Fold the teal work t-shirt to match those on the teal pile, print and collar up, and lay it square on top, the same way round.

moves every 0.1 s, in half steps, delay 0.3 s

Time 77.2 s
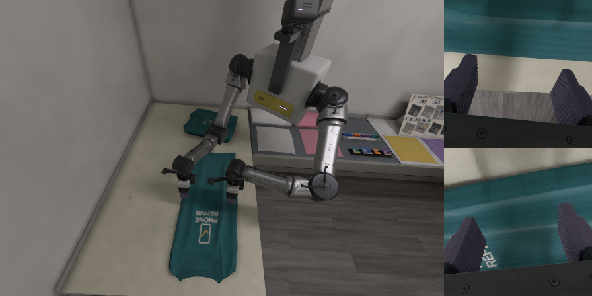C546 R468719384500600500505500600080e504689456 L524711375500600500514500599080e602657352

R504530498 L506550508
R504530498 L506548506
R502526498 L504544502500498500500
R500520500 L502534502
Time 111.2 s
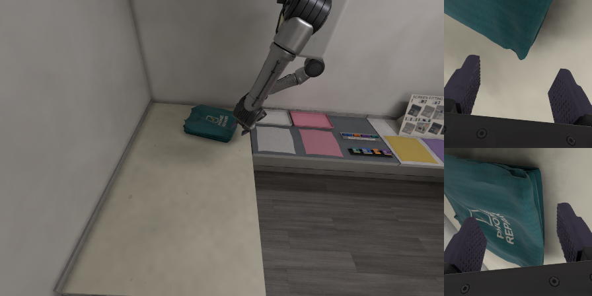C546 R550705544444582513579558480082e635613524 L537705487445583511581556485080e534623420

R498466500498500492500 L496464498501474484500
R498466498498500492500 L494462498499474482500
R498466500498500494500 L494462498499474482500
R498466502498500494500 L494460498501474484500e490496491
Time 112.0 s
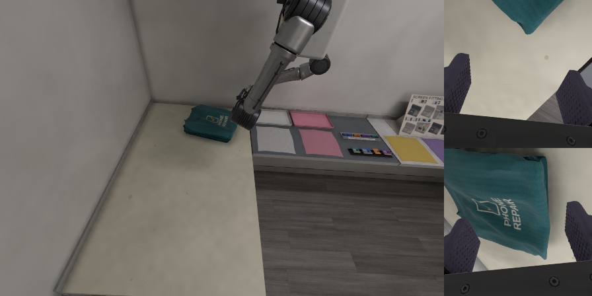C546 R550690544453588511585548479094e641609524 L535688486467594494592534520094e530622413

R496466500498500494500 L492456502509470486500
R496466500 L492456502509470486500
R496466500500500496500 L490454503509470486500
R498466502498500494500e504498506 L490454505509472486500
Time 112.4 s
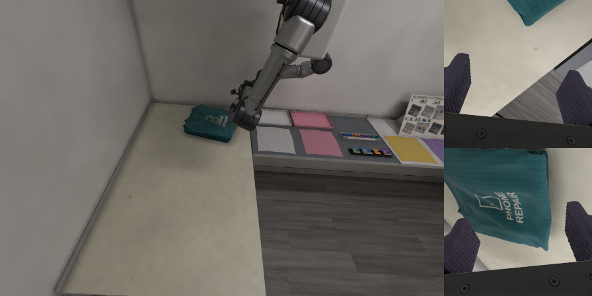C546 R549683544457590510587544478094e642608523 L533679486479597492588522541094e530621410

R496470502498500494500 L490456503507474488500
R496474502 L492460506507476490500
R496476498500500498500 L492466504505480490500e498500498
R498480500498500496500 L492472504504484492500e496498500
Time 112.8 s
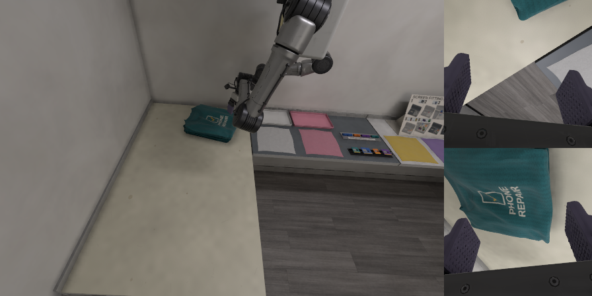C546 R549675544461591509589540478094e643608523 L531669487491599495579510561094e532622408

R496484500 L492478504504486494500e500500498
R498488500 L496482502502488496500
R500492500 L498488500502492496500
R500496500500500498500 L500492502
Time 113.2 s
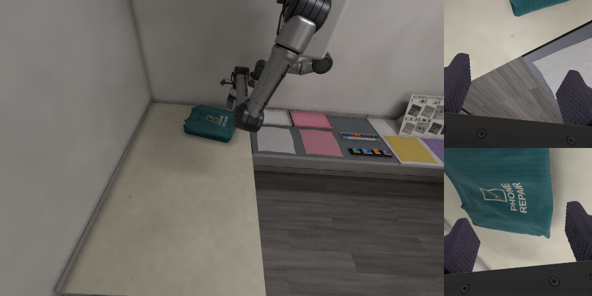C546 R548670544463593509590538478094e643608523 L529661488498600498570503572094e532621407

hold
hold
hold
R500502500 L500504500
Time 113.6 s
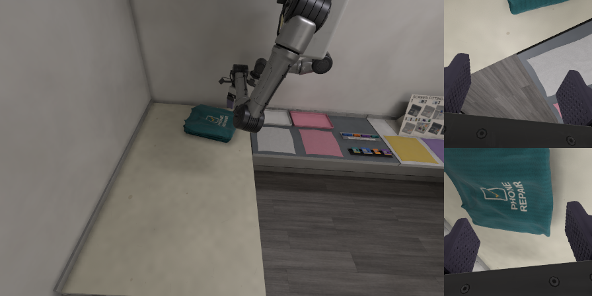C546 R548669544464593508590537478094e643608523 L529659488500600500566500575094e533622407

R500512500e502512504 L500512500e500512500
R500526500e502528504 L500526500e500528500
R500538500e500540502 L500538500e500540500
R500548500e498542500 L500548500e500542500
R500550500e498542500 L500550500e502542498
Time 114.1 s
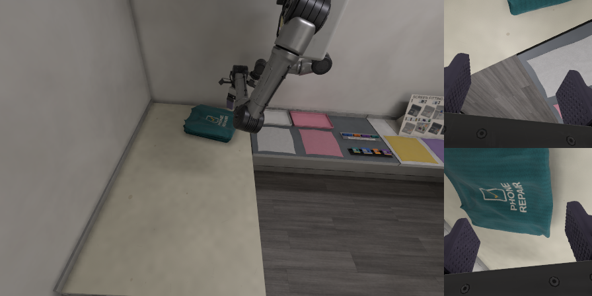C546 R548671544464593509590537478094e643609523 L529661488500600500566500575094e533623407

R500546500e498542500 L500548500e502540498
R500542500e500540500 L500542500e500540500
R500540500e500540498 L500540500e500540500
R500540500e500540498 L500540500e500540500
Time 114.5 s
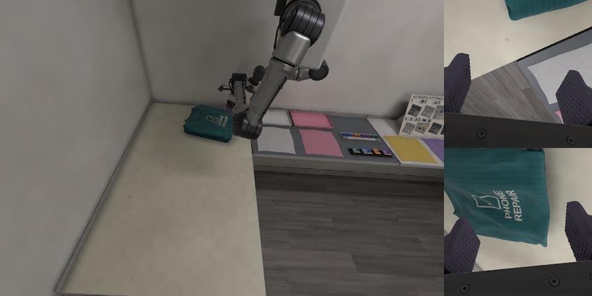C546 R548681544464593508590537478094e642618524 L529671488500600500566500575094e533631407

R500540500e500540500 L500540500e500540500
R500538500e500540500 L500538500e500540500
R500538500e500540500 L500538500e500540500
R500540500e500540500 L500538500e500540500
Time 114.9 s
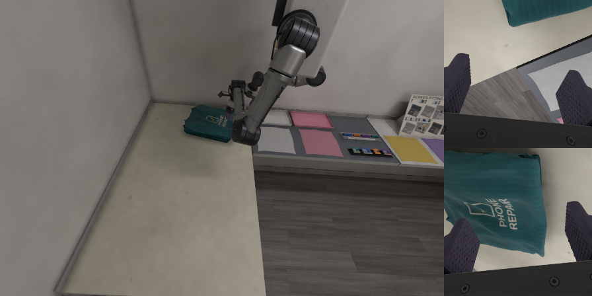C546 R548690544464593508590537478094e642627523 L529681488500600500566500575094e533640407

R500540500e500540500 L500538500e500540500
R500534500e502540500 L500536500e498540500
R500524500e504538500 L500526500e496540500
R500514500e502522500 L500514500e498524500
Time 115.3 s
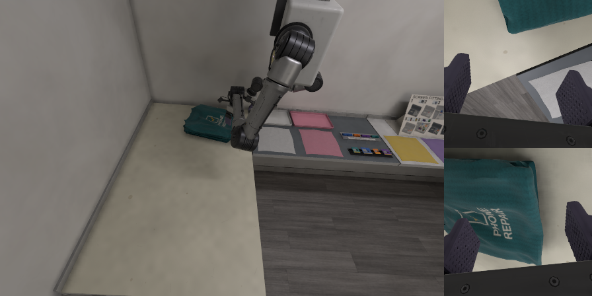C546 R548699544464593508590537478094e642636523 L529689488500600500566500575094e533649407

hold
hold
hold
R500500500
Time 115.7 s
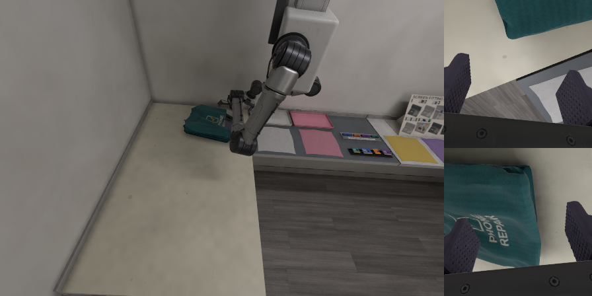C546 R548703544464593508590537478094e643643523 L529694488500600500566500575094e532657407

L500500500500498500460
L496500502500498500460
L490500503500498500460
L480500507500494500460
L467500510500492500460
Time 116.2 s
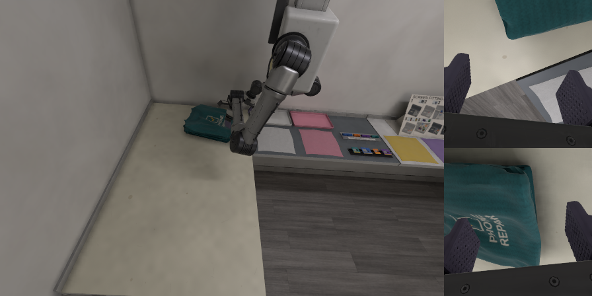C546 R548703544464593508590537478094e643643523 L529694488500600500566500575094e533657407

L455502516500488500460
L443504521500484500460
L437506523500484500460
L433506524500482500460
